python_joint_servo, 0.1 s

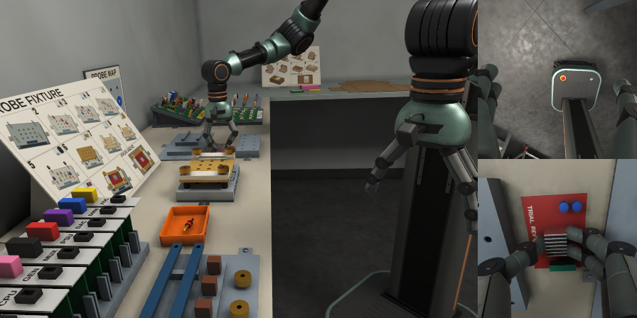R joints -7 41 84 41 -78 38, 373 -489 21, 0 0 -100, 74 -67 0, 19, tips 0 -20 145, 12 16 146, -12 17 146. L joints 13 -9 93 -10 -106 89, 484 182 114, 0 0 -100, 0 -100 0, 126, tips 0 75 145, 12 -74 147, -12 -74 147. Torso joints 880. Base. Camera 941 364 348, -56 -75 -35, -79 61 -5
right.servo_j([-0.126, 0.709, 1.461, 0.723, -1.362, 0.667])
right.gripper.move(0.019)
right.move_thumb(0.000, -0.020, 0.145)
right.move_index(0.012, 0.016, 0.146)
right.move_middle(-0.012, 0.017, 0.146)
left.servo_j([0.230, -0.165, 1.628, -0.167, -1.857, 1.561])
left.gripper.move(0.126)
left.move_thumb(0.000, 0.075, 0.145)
left.move_index(0.012, -0.074, 0.147)
left.move_middle(-0.012, -0.074, 0.147)
torso.move(0.880)
base.move(0.000, 0.000, 0.000)

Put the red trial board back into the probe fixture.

right.servo_j([-0.126, 0.710, 1.463, 0.723, -1.362, 0.668])
right.gripper.move(0.004)
right.move_thumb(0.000, -0.004, 0.138)
right.move_index(0.012, 0.005, 0.142)
right.move_middle(-0.012, 0.005, 0.142)
